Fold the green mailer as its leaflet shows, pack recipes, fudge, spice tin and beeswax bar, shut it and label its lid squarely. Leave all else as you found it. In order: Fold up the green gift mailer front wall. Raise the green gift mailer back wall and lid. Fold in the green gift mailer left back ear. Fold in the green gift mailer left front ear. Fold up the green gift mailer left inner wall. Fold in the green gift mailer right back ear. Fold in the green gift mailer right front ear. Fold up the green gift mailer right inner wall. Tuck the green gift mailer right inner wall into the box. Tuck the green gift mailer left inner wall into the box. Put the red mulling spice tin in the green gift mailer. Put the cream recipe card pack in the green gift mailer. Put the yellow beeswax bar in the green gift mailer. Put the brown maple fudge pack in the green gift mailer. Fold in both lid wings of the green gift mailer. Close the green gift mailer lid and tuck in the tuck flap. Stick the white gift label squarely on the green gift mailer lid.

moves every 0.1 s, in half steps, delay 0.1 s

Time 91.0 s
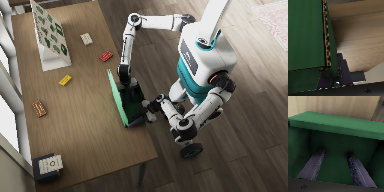C558 R498875472508597478594500535058e504786556 L500871430427563473535500406010e569789387

L506532501495500511500e501546506
Le500534504
L508532501
hold
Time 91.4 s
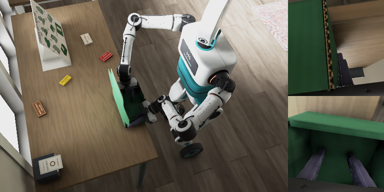C558 R498875472508597478594500535058e504785556 L500871430425559471536500407010e569793388

hold
R513464505 L508524501
R527410507 L508516501
R527376511500504500500 L508508501
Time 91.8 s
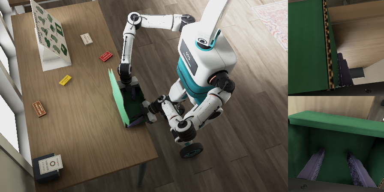C558 R500870472508597478594500535058e504784557 L500871430425560471535500406010e569793388

R523384524502508500500e510430531 L502500500
R502420554510526499500 L475500489
R482454589516546500500 L447500478e494496505
R470476610520558500500 L435502473e493496507
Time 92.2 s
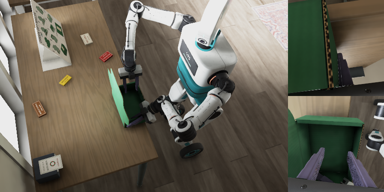C558 R503849481505598481598499522058e506771565 L497871429424559471535500406010e569793388

R465482617522562499500 L438502473e493496507
R465484617524562499500 L461504480498500504500e494498505
R470484608522558499500 L485502492498500504513e498504502
R482490569514536498500 Le500506500
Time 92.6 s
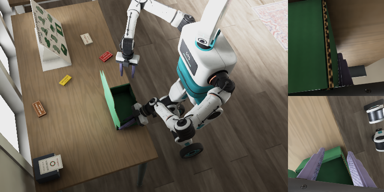C558 R496845505499600496597500477058e510764579 L487871426424559472535500406009e568791389

R493498525 L498502496
R498502504504502500500
hold
hold
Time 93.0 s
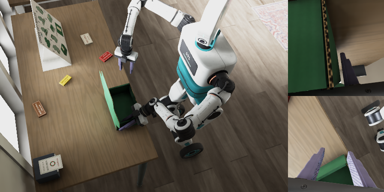C558 R494844511500600500594500467058e512763583 L487871425424558471535500406022e568791389

L500506498
L500512496494500501500
L502520496488500497500
L501528494483500496500
L502526496486500498506
